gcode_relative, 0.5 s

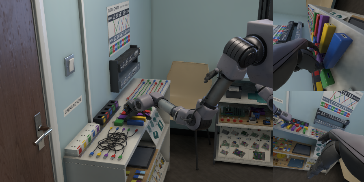R 498 -128 153, 8 40 -91, 86 44 26, 96, tips 15 -12 123, 26 105 124, 5 106 125, -16 106 122, -40 102 103. L 650 396 28, 54 48 -69, -70 71 -5, 16, tips 21 -34 125, 25 -95 126, 5 -34 76, -11 -33 67, -26 -32 61. Base. Camera -812 1231 785, 80 -50 -34, -54 -84 -3

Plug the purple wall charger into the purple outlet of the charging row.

T2 G91 G1 X2.1 Y1.7 Z-3.1 A0.0 B0.0 C0.0 S2.0
T2 M100 (thumb) 1.1 -14.0 -4.0
T2 M100 (index) -1.2 12.6 -0.1
